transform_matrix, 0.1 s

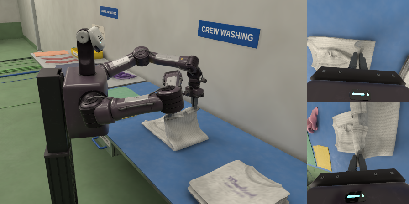R 478 85 996, 1 45 -89, 33 -84 -42, 8. L 657 154 997, 7 -7 -100, 33 -94 8, 7. Base. Camera 80 -1174 1629, 22 89 -39, 97 -23 2
right matrix: 0.942 0.334 0.014 0.478 0.293 -0.844 0.449 0.085 0.162 -0.419 -0.893 0.996; gripper: 0.008
left matrix: 0.941 0.332 0.067 0.657 0.336 -0.940 -0.065 0.154 0.041 0.084 -0.996 0.997; gripper: 0.007
base: 0.000 0.000 0.000

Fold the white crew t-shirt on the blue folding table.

right matrix: 0.943 0.334 0.013 0.475 0.292 -0.843 0.451 0.091 0.162 -0.421 -0.892 0.994; gripper: 0.007
left matrix: 0.941 0.331 0.068 0.655 0.336 -0.940 -0.065 0.160 0.043 0.084 -0.996 0.995; gripper: 0.006
